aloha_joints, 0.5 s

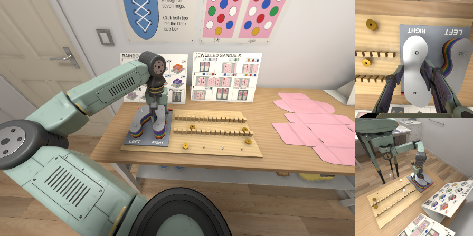R joints -74 103 74 113 71 100 135, 636 107 100, -1 0 -100, -3 100 0, 47. Torso joints 585. Base. Head 3 45. Camera 237 4 497, 71 4 -71, 5 -100 0
[-1.285, 1.803, 1.283, 1.976, 1.236, 1.738, 2.359, 0.39, 0.585, 0.000, 0.000, 0.000, 0.051, 0.785]

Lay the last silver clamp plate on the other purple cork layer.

[-1.288, 1.783, 1.309, 1.999, 1.263, 1.717, 2.351, 0.31, 0.585, 0.000, 0.000, 0.000, 0.050, 0.785]
